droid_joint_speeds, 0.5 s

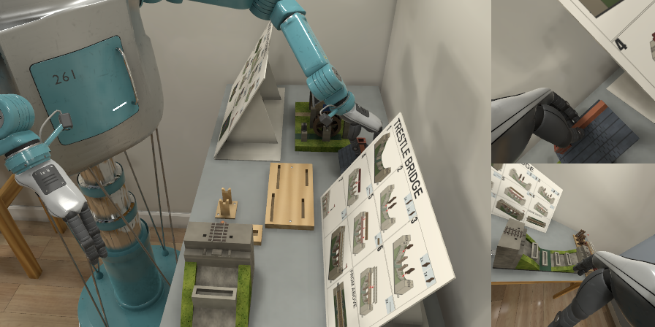R joints 34 39 -37 137 27 -104 53, 405 -188 237, 0 0 -100, 100 0 0, 96, tips 15 -12 123, 21 106 124, 4 106 125. L joints 61 64 -89 81 33 -48 88, 507 508 76, 4 2 -100, -76 -65 -4, 7, tips 15 -35 124, 21 -57 125, 4 -57 125. Torso joints 412. Base. Camera 955 -299 768, -58 51 -63, 69 73 -4

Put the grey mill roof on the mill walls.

[0.00, 0.00, 0.00, 0.00, 0.00, 0.00, 0.00, 0.00, 0.000, 0.000, 0.000, 0.000, 0.000, 0.000, 0.000, 0.000, 0.000, 0.24, 0.46, 0.17, 0.61, 0.25, -0.40, -0.29, 1.00, 0.000, 0.000, 0.000, 0.000, 0.000, 0.000, 0.000, 0.000, 0.000, 0.000, 0.000, 0.000, 0.000]
